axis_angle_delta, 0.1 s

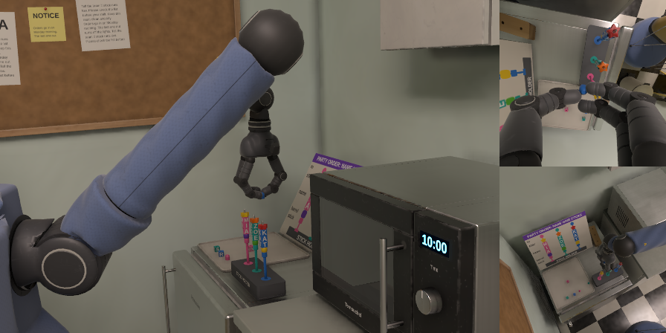R 505 -613 232, 2 3 -100, -45 89 2, 0, tips 0 -14 159, 15 14 161, -15 3 156. Base. Camera -1040 -617 597, 98 2 -18, 1 -100 -5

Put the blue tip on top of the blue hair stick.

position: -4.8 -0.3 1.6; rotation: 0.06 0.06 -1.00 17.6; thumb: 0.0 0.9 -0.5; index: 0.0 -1.1 -0.5; middle: 0.0 0.0 0.0
base: 0.0 0.0 0.0
